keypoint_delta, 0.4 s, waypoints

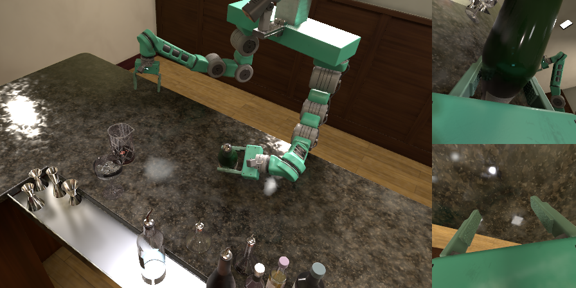R -281 901 1436, -6 99 -9, -100 -6 -1, 104. L 77 814 859, -93 20 32, 15 -56 81, 68. Base. Camera 954, 5 66 75, 100 -7 0

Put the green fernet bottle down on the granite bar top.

R500500499 L603492409478524447503483454 B500500500
